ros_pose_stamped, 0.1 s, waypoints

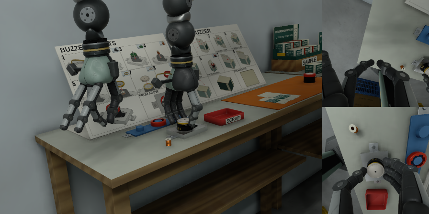R 442 -7 43, 3 0 -100, 96 -28 3, 40, tips 0 -29 145, 23 26 146, 0 28 147, -23 26 146. L 506 225 105, -1 -1 -100, 0 -100 1, 4, tips 0 12 145, 23 -103 129, 0 -10 147, -23 -103 129. Base. Camera -58 764 318, 58 -78 -25, -81 -58 -9
right_pose: {position: {x: 0.4416, y: -0.0070, z: 0.0425}, orientation: {x: 0.800, y: 0.600, z: 0.011, w: 0.010}}
right_gripper: {position: 0.0395}
right_thumb: {thumb_x: 0.0000, thumb_y: -0.0292, thumb_z: 0.1448}
right_index: {index_x: 0.0230, index_y: 0.0260, index_z: 0.1465}
right_middle: {middle_x: 0.0000, middle_y: 0.0281, middle_z: 0.1466}
right_ring: {ring_x: -0.0230, ring_y: 0.0262, ring_z: 0.1464}
left_pose: {position: {x: 0.5060, y: 0.2254, z: 0.1052}, orientation: {x: 1.000, y: -0.002, z: -0.003, w: 0.004}}
left_gripper: {position: 0.0043}
left_thumb: {thumb_x: 0.0000, thumb_y: 0.0122, thumb_z: 0.1451}
left_index: {index_x: 0.0230, index_y: -0.1026, index_z: 0.1291}
left_middle: {middle_x: 0.0000, middle_y: -0.0099, middle_z: 0.1467}
left_ring: {ring_x: -0.0230, ring_y: -0.1026, ring_z: 0.1292}
base: {forward: 0.0000, left: 0.0000, turn_left: 0.000}

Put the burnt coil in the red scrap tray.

right_pose: {position: {x: 0.4416, y: -0.0071, z: 0.0487}, orientation: {x: 0.800, y: 0.600, z: 0.011, w: 0.010}}
right_gripper: {position: 0.0245}
right_thumb: {thumb_x: 0.0000, thumb_y: -0.0265, thumb_z: 0.1448}
right_index: {index_x: 0.0230, index_y: 0.0250, index_z: 0.1473}
right_middle: {middle_x: 0.0000, middle_y: 0.0240, middle_z: 0.1463}
right_ring: {ring_x: -0.0230, ring_y: 0.0250, ring_z: 0.1464}
left_pose: {position: {x: 0.5061, y: 0.2250, z: 0.1053}, orientation: {x: 1.000, y: -0.002, z: -0.003, w: 0.004}}
left_gripper: {position: 0.0038}
left_thumb: {thumb_x: 0.0000, thumb_y: 0.0121, thumb_z: 0.1452}
left_index: {index_x: 0.0230, index_y: -0.1027, index_z: 0.1286}
left_middle: {middle_x: 0.0000, middle_y: -0.0101, middle_z: 0.1468}
left_ring: {ring_x: -0.0230, ring_y: -0.1027, ring_z: 0.1286}
base: {forward: 0.0001, left: -0.0005, turn_left: 0.001}
